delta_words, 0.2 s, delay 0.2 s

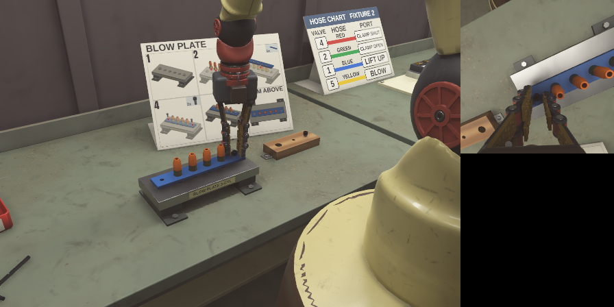R 10 440 824, 0 100 1, -98 0 -20, 19. Base. Camera 1392, 0 49 87, 100 0 0

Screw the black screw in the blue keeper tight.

R right 0 close 19
